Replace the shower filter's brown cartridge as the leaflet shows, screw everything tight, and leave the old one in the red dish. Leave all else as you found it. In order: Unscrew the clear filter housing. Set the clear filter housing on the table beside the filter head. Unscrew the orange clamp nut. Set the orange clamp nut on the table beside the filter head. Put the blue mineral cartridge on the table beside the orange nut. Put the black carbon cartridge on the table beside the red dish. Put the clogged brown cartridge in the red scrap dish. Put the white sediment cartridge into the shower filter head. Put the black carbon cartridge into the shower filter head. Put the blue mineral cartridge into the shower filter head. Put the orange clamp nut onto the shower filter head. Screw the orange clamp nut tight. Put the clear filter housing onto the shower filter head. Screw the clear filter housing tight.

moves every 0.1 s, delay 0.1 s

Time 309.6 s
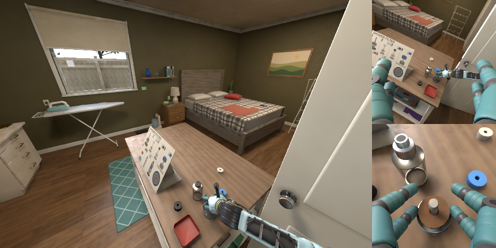C524 R533656354488568572599500517040t519473631i519529631m481529631r481470631e600607269 L423534281562527574579472445112t519566631i519434631m481434631r481566631e382590213

Rt500508498i500489498m500488498r500512498
Rt500513496i500480494m500480494r500520494
R500497500t500499500i500499500m500497500r500503500
R500487499
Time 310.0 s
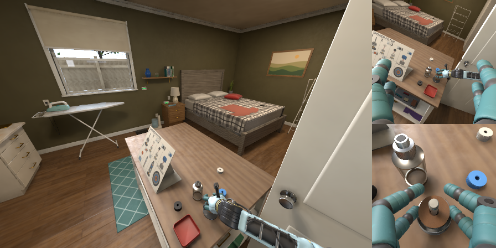C524 R533656354488568572599500517018t519482629i519516628m481527631r481472631e600607269 L423534281562527574579472445112t519566631i519434631m481434631r481566631e382590213

R500475499r500503500e507489508
R501465499m500496499
R500459499r500505499
R499457499m500495499
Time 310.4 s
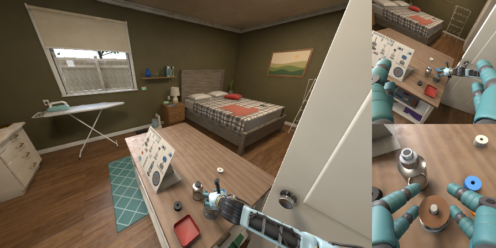C524 R533645354488568572599500517035t519474631i519526631m481528631r481471632e603602271 L423534281562527574579472445112t519566631i519434631m481434631r481566631e382590213

R495458496500498500500r500506499e506486512
R482461487500494500500m500494499e503490514
R469470478500490500500r500506499e497497513
R460490471500487500500m500493499e490508508
